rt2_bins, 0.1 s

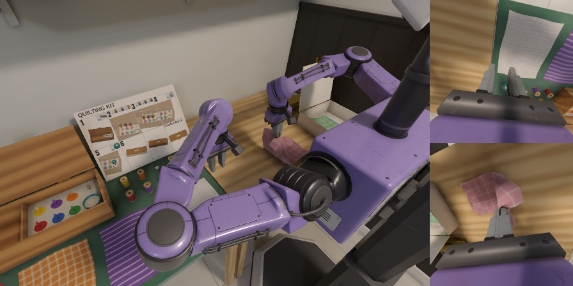R 384 -33 152, -1 -17 -98, 5 98 -17, 2. L 347 287 180, 0 0 -100, -1 100 0, 29. Base. Camera -65 541 717, 64 -38 -67, -53 -85 -2

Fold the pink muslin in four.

0 128 134 121 126 128 127 255 128 128 128 128 128 128 178 128 128 128
